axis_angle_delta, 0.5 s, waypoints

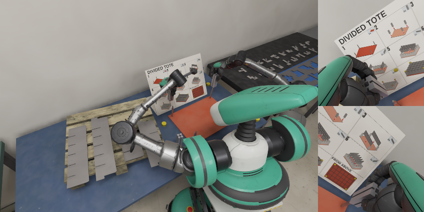R 612 -156 185, 2 1 -100, 96 28 3, 21, tips 15 27 124, 23 64 125, 7 63 125, -10 42 56, -22 42 51. L 524 172 214, 8 -13 -99, -97 -25 -4, 22, tips 15 -28 124, 23 -64 125, 6 -65 125, -10 -43 56, -22 -42 51. Base. Camera -164 418 858, 67 -17 -72, -25 -97 -1

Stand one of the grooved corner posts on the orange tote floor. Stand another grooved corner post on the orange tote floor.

right position: 0.0 0.0 0.1; gripper: 0.7; thumb: 0.1 1.2 -0.3; index: -0.1 -0.6 -0.2; middle: -0.1 -0.6 -0.2; ring: 0.0 0.0 0.0; little: 0.1 0.0 0.0
left position: -0.9 -1.9 -3.0; rotation: 0.00 0.09 1.00 0.6; gripper: 0.7; thumb: 0.2 -1.0 -0.3; index: 0.0 0.4 -0.2; middle: 0.0 0.5 -0.1; ring: 0.0 0.0 0.0; little: 0.1 0.1 0.0
base: 0.0 0.0 0.0
